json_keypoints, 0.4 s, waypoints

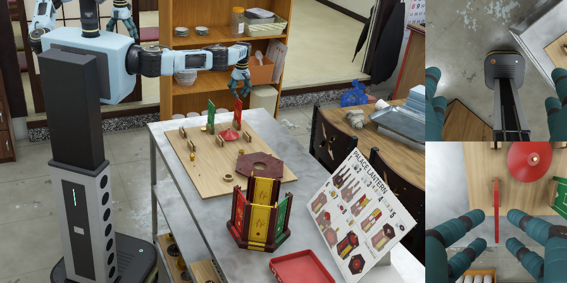R 575 -450 198, 0 0 -100, -65 76 0, 22, tips 19 -19 131, 19 19 131, -19 19 131, -19 -19 131. L 441 92 442, 0 0 -100, 0 -100 0, 112, tips 19 66 131, 19 -66 131, -19 -66 131, -19 66 131. Base. Camera -1367 -951 1126, 82 26 -52, 33 -94 5
{"right": {"points": [574.9, -449.5, 318.2, 588.7, -465.6, 198.2, 561.5, -433.5, 198.1], "thumb": [18.7, -19.1, 130.6], "index": [18.6, 19.1, 130.7], "middle": [-18.6, 18.9, 130.9], "ring": [-18.6, -18.9, 130.9]}, "left": {"points": [441.4, 92.2, 561.8, 441.1, 26.5, 441.7, 441.0, 158.2, 441.9], "thumb": [18.6, 66.1, 131.0], "index": [18.6, -66.1, 131.1], "middle": [-18.6, -66.1, 131.0], "ring": [-18.6, 66.1, 131.0]}, "base": [0.0, 0.0, 0.000]}

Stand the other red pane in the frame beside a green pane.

{"right": {"points": [573.2, -451.0, 282.8, 582.4, -461.7, 162.9, 564.4, -440.5, 162.8], "thumb": [18.7, -14.9, 130.1], "index": [18.6, 14.0, 130.2], "middle": [-18.6, 12.6, 129.4], "ring": [-18.6, -12.6, 129.4]}, "left": {"points": [440.8, 91.9, 561.9, 440.7, 26.3, 441.8, 440.7, 158.0, 442.1]}, "base": [-0.1, 0.0, 0.000]}
